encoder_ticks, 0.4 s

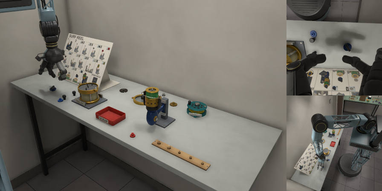R joints -38 72 3 103 -30 6 -20, 494 368 92, -1 -1 -100, 3 100 -1, 46, tips 0 -36 157, 30 125 157, 0 33 160, -30 124 157. Torso joints 873. Base. Camera -221 -830 619, 70 56 -44, 63 -78 0
1618,2871,2082,3217,1711,2122,1817,46,0,-36,157,30,125,157,0,33,160,-30,124,157,873,0,0,2048

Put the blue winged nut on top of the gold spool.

1589,2920,2104,3134,1694,2156,1795,46,0,-36,158,30,125,157,0,33,160,-30,124,158,873,0,0,2048
